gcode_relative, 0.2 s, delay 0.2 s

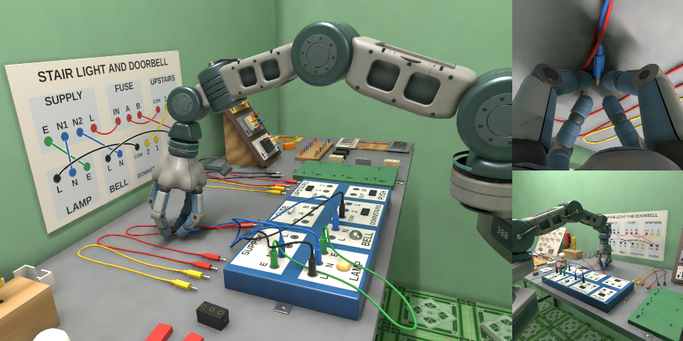R 709 -297 24, 23 5 -97, 56 81 17, 24, tips 0 -22 158, 22 0 158, 0 22 157, -22 0 158. Base. Camera 651 449 396, -16 -93 -33, -98 18 -5

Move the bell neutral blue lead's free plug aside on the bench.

G91 G1 X-9.5 Y-0.9 Z0.0 A0.0 B0.0 C0.0 S24.7
